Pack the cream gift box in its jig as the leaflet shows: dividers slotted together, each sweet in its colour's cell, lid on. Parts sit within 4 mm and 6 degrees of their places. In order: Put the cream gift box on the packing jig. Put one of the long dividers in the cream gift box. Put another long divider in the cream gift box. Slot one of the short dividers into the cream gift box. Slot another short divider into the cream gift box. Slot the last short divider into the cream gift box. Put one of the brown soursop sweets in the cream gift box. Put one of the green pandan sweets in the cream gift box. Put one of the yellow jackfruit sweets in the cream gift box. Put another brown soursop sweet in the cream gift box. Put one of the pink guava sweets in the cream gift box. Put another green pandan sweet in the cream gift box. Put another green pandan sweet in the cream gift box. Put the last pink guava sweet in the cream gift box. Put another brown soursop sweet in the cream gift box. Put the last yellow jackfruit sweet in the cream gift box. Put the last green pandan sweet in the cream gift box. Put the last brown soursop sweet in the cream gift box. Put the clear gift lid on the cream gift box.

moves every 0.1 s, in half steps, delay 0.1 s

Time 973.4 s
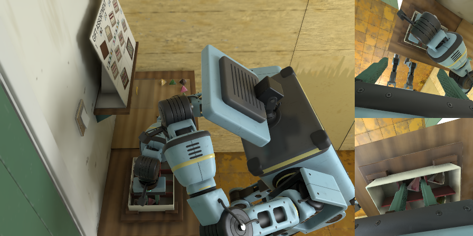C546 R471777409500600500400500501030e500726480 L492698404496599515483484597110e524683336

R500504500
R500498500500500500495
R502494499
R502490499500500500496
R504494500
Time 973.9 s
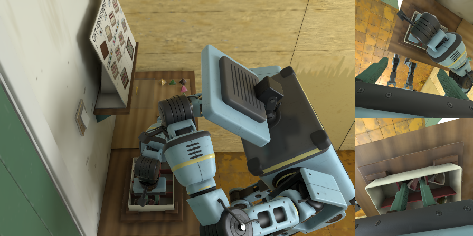C546 R471776409500600500400500501023e500726480 L492698404496599515483484597110e524683336

R506498500
hold
hold
hold
R500490500
R500478500
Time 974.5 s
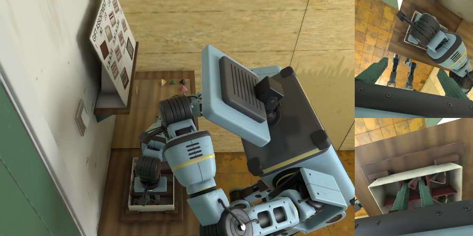C546 R472776409500600500400500501023e499726480 L492698404496599515483484597110e524683336

R500458500
R502440506e498462505
R508432536501492502500
R515440572500484504503
R521468604499480503500
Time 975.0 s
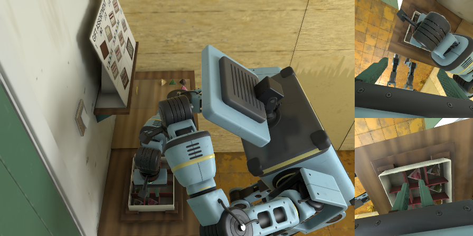C546 R473762413499600500400499497023e498718488 L493698404496599516483484597110e524683336

R526494621499480503500e494506628
R527510627499478503500e506512634
R529510627500476504500e518512631
R529510627500474504500e529514629
R529510627499474503503e541514630
